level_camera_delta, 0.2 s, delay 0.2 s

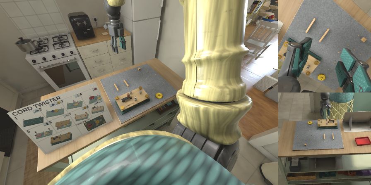R -140 342 696, 0 100 -1, 64 0 76, 60. Base. Head -36 50. Camera 1594, 0 76 65, 100 0 0

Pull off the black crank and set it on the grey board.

R509552420499455500475 B500500500
